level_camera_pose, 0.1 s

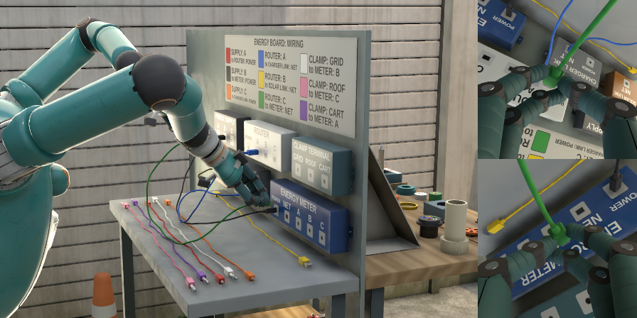R 46 383 1480, 63 71 31, 1 -40 92, 0, tips 0 -9 143, 12 15 147, -12 -6 142. L -113 263 1655, 59 75 31, -68 26 69, 0, tips 0 9 144, 12 -16 148, -12 3 142. Base. Camera 510, 0 19 98, 100 1 0
R512596620563571531501460592000t500500500i500500500m500500500 L472566664559575531432526569000t500500500i500500500m500500500 B500500500

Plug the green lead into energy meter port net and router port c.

R514597621560571536493459591000t500518490i500477490m500491495 L476566664562574525439526575000t500484492i500525488m500505497
